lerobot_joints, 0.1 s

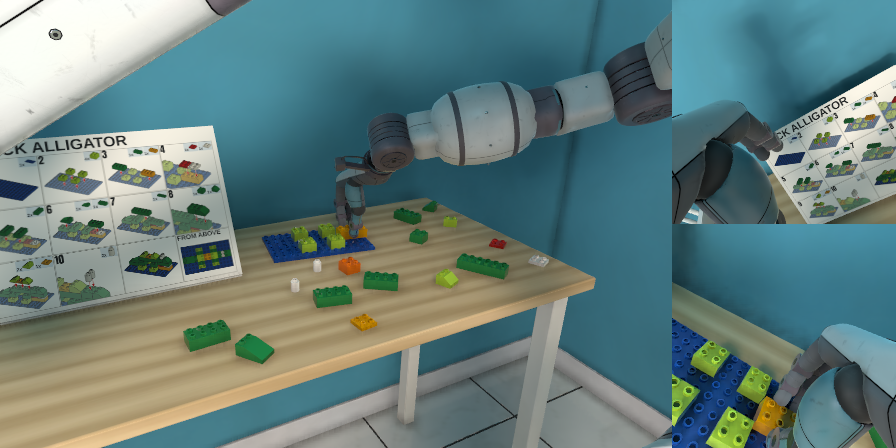R joints 57 36 -78 90 15 -65 82, 726 -136 779, 7 1 -100, 97 -22 7, 25, tips 21 35 153, 30 81 155, 6 81 154. L joints 33 53 -3 112 50 -89 20, 637 451 1133, 0 0 -100, -100 0 0, 119, tips 21 14 152, 30 -130 154, 6 -130 154. Torso joints 561. Base. Camera -151 461 1199, 78 -50 -37, -53 -85 1
{"right_j1.pos": 57.3, "right_j2.pos": 35.8, "right_j3.pos": -78.0, "right_j4.pos": 90.2, "right_j5.pos": 15.3, "right_j6.pos": -64.8, "right_j7.pos": 81.9, "right_grip.pos": 21, "right_thumb_x.pos": 21.2, "right_thumb_y.pos": 35.3, "right_thumb_z.pos": 153.0, "right_index_x.pos": 29.8, "right_index_y.pos": 80.8, "right_index_z.pos": 154.7, "right_middle_x.pos": 6.2, "right_middle_y.pos": 81.3, "right_middle_z.pos": 154.4, "left_j1.pos": 33.0, "left_j2.pos": 53.3, "left_j3.pos": -3.3, "left_j4.pos": 112.3, "left_j5.pos": 50.2, "left_j6.pos": -88.6, "left_j7.pos": 19.6, "left_grip.pos": 100, "left_thumb_x.pos": 21.4, "left_thumb_y.pos": 13.5, "left_thumb_z.pos": 151.9, "left_index_x.pos": 29.9, "left_index_y.pos": -129.6, "left_index_z.pos": 153.6, "left_middle_x.pos": 5.8, "left_middle_y.pos": -130.1, "left_middle_z.pos": 154.5, "t1.pos": 560.8, "forward.pos": 0.0, "left.pos": 0.0, "turn_left.pos": 0.0}

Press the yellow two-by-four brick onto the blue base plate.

{"right_j1.pos": 57.2, "right_j2.pos": 35.6, "right_j3.pos": -78.0, "right_j4.pos": 89.9, "right_j5.pos": 15.2, "right_j6.pos": -64.6, "right_j7.pos": 81.9, "right_grip.pos": 9, "right_thumb_x.pos": 24.2, "right_thumb_y.pos": 65.0, "right_thumb_z.pos": 143.0, "right_index_x.pos": 29.3, "right_index_y.pos": 61.0, "right_index_z.pos": 148.5, "right_middle_x.pos": 5.9, "right_middle_y.pos": 72.0, "right_middle_z.pos": 151.2, "left_j1.pos": 33.0, "left_j2.pos": 53.3, "left_j3.pos": -3.3, "left_j4.pos": 112.3, "left_j5.pos": 50.2, "left_j6.pos": -88.6, "left_j7.pos": 19.6, "left_grip.pos": 100, "left_thumb_x.pos": 21.4, "left_thumb_y.pos": 13.5, "left_thumb_z.pos": 151.9, "left_index_x.pos": 30.0, "left_index_y.pos": -129.6, "left_index_z.pos": 153.6, "left_middle_x.pos": 5.8, "left_middle_y.pos": -130.1, "left_middle_z.pos": 154.5, "t1.pos": 560.8, "forward.pos": 0.0, "left.pos": -0.1, "turn_left.pos": 0.0}
